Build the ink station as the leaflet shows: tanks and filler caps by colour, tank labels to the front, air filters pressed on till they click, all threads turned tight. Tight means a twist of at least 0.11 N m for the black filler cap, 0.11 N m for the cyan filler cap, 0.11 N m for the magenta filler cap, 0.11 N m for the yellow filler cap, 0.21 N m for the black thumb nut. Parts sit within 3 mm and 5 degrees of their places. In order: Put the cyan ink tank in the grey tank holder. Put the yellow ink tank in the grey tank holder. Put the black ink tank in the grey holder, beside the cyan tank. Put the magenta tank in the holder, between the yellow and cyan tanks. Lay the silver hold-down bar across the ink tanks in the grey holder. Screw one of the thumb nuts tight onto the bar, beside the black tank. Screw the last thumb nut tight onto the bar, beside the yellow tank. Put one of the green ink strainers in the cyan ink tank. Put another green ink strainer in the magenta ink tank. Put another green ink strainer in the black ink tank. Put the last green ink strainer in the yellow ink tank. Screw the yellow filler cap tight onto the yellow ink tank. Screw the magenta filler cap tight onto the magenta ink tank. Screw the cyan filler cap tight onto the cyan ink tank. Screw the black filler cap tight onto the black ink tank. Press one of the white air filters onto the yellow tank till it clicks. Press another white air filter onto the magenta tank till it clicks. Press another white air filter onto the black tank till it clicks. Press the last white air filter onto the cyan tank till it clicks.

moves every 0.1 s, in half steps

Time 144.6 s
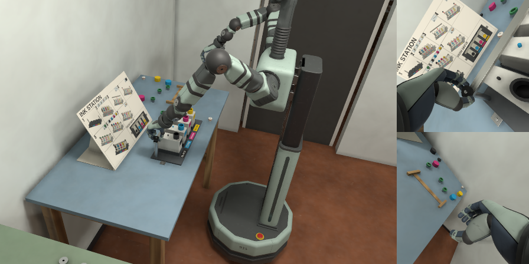C536 R523709723500600500404500527031t512518604i518560605m503561605r489561602e609631728 L467730551501600499584499446020t512478604i520445605m505444605r492464547e524622530

L499500498501614502500t501488497m500505498
L499500498500614500500i499506498
L499500496500614500500
L499500498500614500500
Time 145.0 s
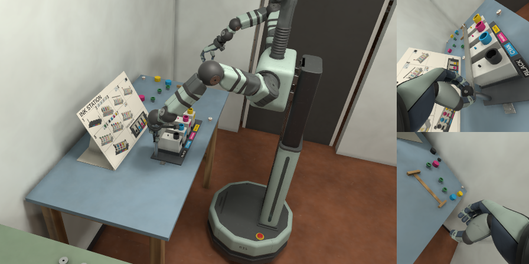C536 R523709723500600500404500527031t512518604i518560605m503561605r489561602e609631728 L466730551500600500515500401020t514478604i520445605m505445605r492464547e518632528

L501500497500612500500t499486496i499507498
L501500497497612499500
L501500497497614499500t498485496i499508498
L504500499498612501500i499510497
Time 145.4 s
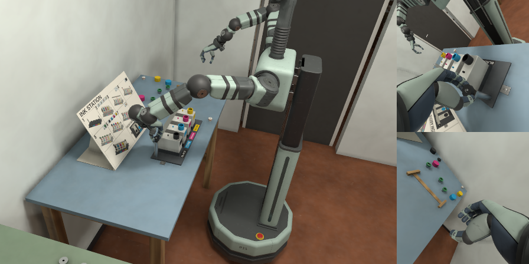C536 R523710723500600500404500527031t512518604i518560605m503561605r489561602e609631728 L466730552500600500434500425019t515476604i520443606m505446604r492464547e510649533

L505498496498610501500t497486496
L505498496499594498500t496488496
L506500493499570498500t495487496i499512497
L506500493498542501500t495478491i498518494m500507497r500500501
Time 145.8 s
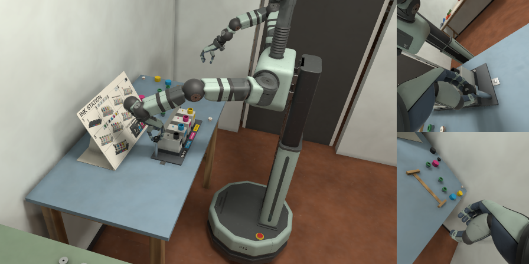C536 R523710723500600500404500527031t512518604i518560605m503561605r489561602e609631728 L466730552500600500402500478018t518476604i519442606m505448604r492464547e505659542

Lt495471486i498522492m500510495
Lm500509496
Lt493471486
L505498490497506499500r500500499
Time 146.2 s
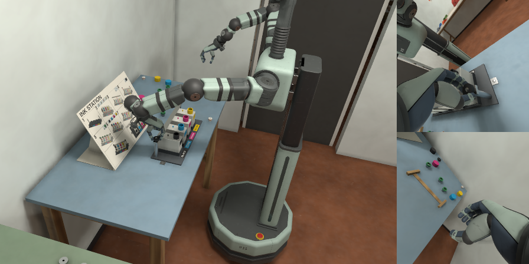C536 R523710723500600500404500527031t512518604i518560605m503561605r489561602e609631728 L466730553500600500402500481017t518475604i519442606m504449603r492464547e505659543

L505498490497516499500
L505498490500528500500e497498520
L505498492500536500500t491472486e496492525
L505498492498542501500e496496529
